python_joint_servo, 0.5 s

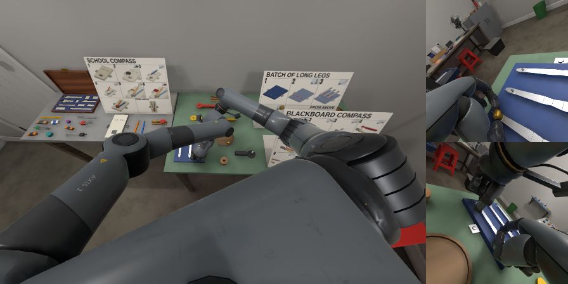R joints 25 38 -32 77 91 -74 -84, 516 -180 20, -2 15 -99, -12 98 15, 0, tips 35 77 94, 30 110 120, 6 40 65, -13 37 60. L joints 68 -8 -95 57 88 -99 -157, 400 -83 20, 0 0 -100, 53 -85 0, 8, tips 17 -29 107, 25 -62 109, 6 -45 63, -14 -43 56. Torso joints 740. Base. Head -24 61. Camera 109 -26 696, 44 -19 -88, -40 -92 0
right.servo_j([0.442, 0.664, -0.560, 1.343, 1.596, -1.290, -1.466])
right.gripper.move(0.000)
right.move_thumb(0.035, 0.077, 0.094)
right.move_index(0.030, 0.110, 0.120)
right.move_middle(0.006, 0.040, 0.065)
right.move_ring(-0.013, 0.037, 0.060)
left.servo_j([1.180, -0.131, -1.663, 0.993, 1.532, -1.736, -2.734])
left.gripper.move(0.008)
left.move_thumb(0.017, -0.029, 0.107)
left.move_index(0.025, -0.062, 0.109)
left.move_middle(0.006, -0.045, 0.063)
left.move_ring(-0.014, -0.043, 0.056)
torso.move(0.740)
base.move(0.000, 0.000, 0.000)
head.move(-0.413, 1.073)

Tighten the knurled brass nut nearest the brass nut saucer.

right.servo_j([0.442, 0.663, -0.565, 1.343, 1.587, -1.286, -1.463])
right.move_index(0.030, 0.107, 0.121)
left.servo_j([1.096, 0.008, -1.435, 0.987, 1.701, -1.583, -2.129])
left.gripper.move(0.009)
left.move_thumb(0.017, -0.028, 0.107)
left.move_index(0.025, -0.063, 0.109)
left.move_middle(0.006, -0.044, 0.073)
left.move_ring(-0.013, -0.041, 0.066)
